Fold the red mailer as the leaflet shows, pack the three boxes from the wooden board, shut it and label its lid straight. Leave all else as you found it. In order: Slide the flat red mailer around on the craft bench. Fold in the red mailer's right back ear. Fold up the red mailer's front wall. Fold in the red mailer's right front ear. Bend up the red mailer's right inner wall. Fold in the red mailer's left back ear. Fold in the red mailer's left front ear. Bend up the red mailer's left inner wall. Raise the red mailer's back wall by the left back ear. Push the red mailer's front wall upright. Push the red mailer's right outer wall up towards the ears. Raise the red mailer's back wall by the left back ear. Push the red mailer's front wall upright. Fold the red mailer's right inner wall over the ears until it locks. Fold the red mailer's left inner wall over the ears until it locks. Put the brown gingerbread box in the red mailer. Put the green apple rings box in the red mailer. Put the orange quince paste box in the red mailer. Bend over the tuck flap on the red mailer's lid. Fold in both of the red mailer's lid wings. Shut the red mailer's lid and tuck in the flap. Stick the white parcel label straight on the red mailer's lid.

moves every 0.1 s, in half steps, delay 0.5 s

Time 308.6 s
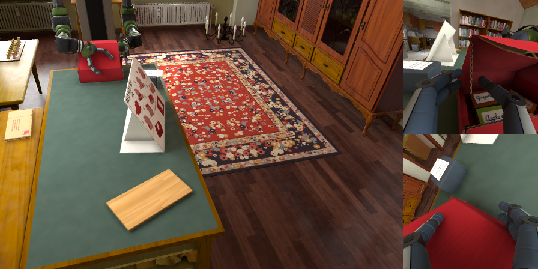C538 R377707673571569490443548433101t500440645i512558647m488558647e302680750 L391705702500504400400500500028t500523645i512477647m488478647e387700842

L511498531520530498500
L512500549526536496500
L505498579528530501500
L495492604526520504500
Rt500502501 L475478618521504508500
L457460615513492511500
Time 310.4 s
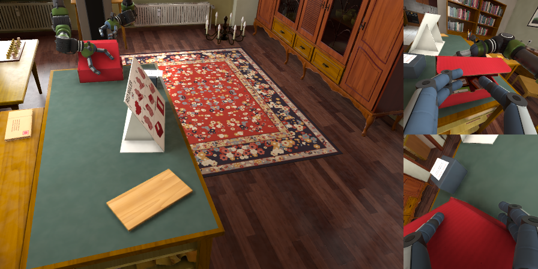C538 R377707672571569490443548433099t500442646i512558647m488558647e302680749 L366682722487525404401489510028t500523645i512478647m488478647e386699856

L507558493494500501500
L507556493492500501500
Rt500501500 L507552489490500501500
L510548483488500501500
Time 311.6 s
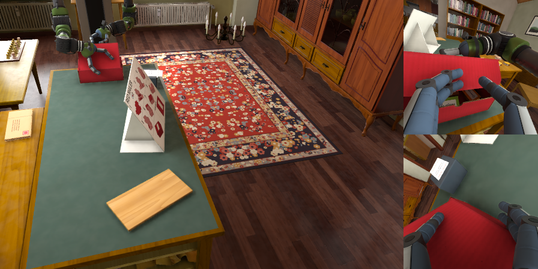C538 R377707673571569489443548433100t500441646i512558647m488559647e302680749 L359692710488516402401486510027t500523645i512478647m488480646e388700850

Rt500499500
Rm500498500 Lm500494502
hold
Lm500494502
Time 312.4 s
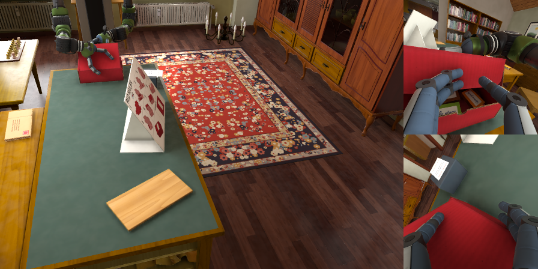C538 R377707672571569490443548433100t500441646i512558647m488558647e302680749 L360696705488509401402486511027t500523645i512478647m488480646e388700846

R501510512490486503500 L495528512m500494501
R501512512488486503500m500501500 L497526512498498502500
R501512510488486501500 L499526512498498502500
R503514510488488501500t500501500 L501526512
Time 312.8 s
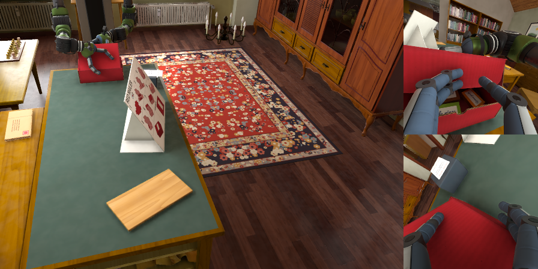C538 R377708673571569490445546430100t500441646i512558647m488557647e302679749 L360697706489508401401486509028t500523645i512478647m488478647e388700847

R503516508488488503500t500502500 L501526512498500500500
R503518510488488503500 L501524512
Rt500503500 L501518510
R501514508494494503500t500504501
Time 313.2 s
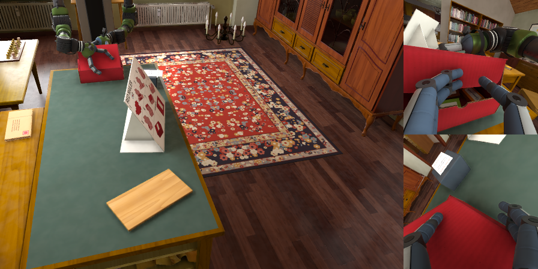C538 R377708674572569491450542424102t500439645i512558647m488558647e303679749 L359701707491507401401486508028t500523645i512478647m488478647e388700849

Li500499500m500496501
Rt500505501
hold
Rt500505501
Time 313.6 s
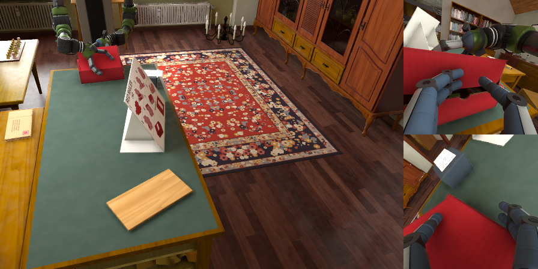C538 R377709675572569491454538420102t500438645i512558647m488558647e303678748 L358704709491506401401486508028t500523645i512479647m488477647e388700850

Rt500506501 Lm500497500
R499512506 L502502502i500498500
R499514508 L502504504
R499518508t500507502 L501508506i500498501m500498501
R497518510 L501508506
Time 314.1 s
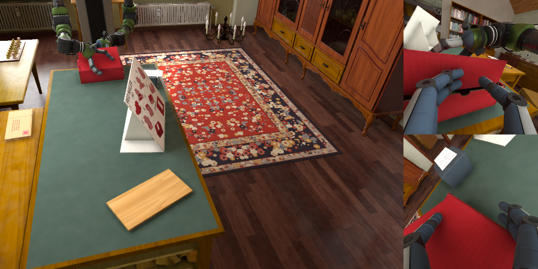C538 R377710675572569491454537419102t500439645i512558647m488558647e303678748 L358705710491506401401486508028t500523645i512479646m488477647e388700851

R497518510 L502508504
R499518508m500499500
Rt500507501
L502500498
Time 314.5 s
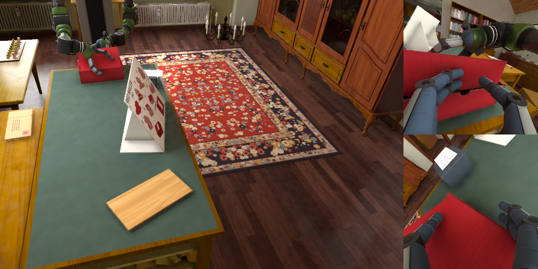C538 R377710675572569491455537419102t500439645i512558647m488559647e303678748 L358706710491506401401486508028t500523645i512478646m488477646e388699851

Li500498501m500498502
Rt500508501
Rm500498501 L502498500t500503500i500494500m500496501
L499496512t500511500i500485500m500486500
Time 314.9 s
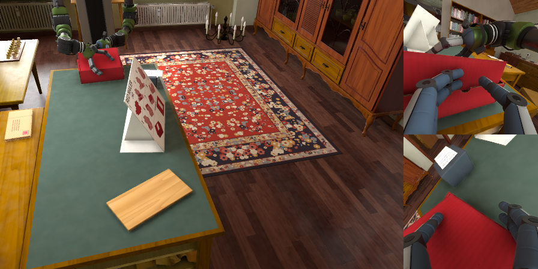C538 R377710675572569491455537419101t500440646i512558647m488559646e303679748 L358707711491506401401486508028t500523645i512479646m488477646e388699852

L497492530t500512500i500482500m500483500
R501518506496492502500 L506488549i500482500m500482500
R505518507494484501500m500497501 L518482562i500487499m500486499
R510516503490478501500 L545474574i500500499m500497499
R510514503488476501500m500498500 L575466583498502498500i500506500m500505499
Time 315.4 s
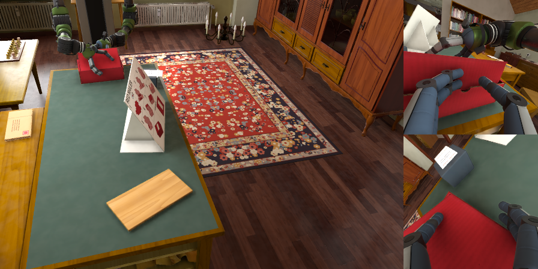C538 R377710675572569491455537419101t500440645i512558647m488559646e303678748 L358707711491506401401486508030t500524645i512477646m488477647e388699852

R510514503488480503500 L592470571495506489500m500507500
R506516505488484503500t500503501m500501500 L598480547490512477500
R506518503488488503500m500502500 L593494520485516465500
R504522502488488501500t500501501 L586504502484520458500
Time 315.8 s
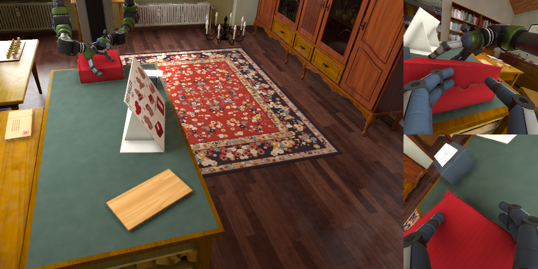C538 R377712676572569493458535417099t500442646i512558647m488558647e304678748 L358705716491506401401486508058t500535645i512460646m488460647e389698858

R504526502488488503500t500502501 L579510493484520456500
R506530505488490503500 L575510489486522455500
R504528504489492505500t500506501 L573512489486520455500
Rt500509501 L575510489484520454500
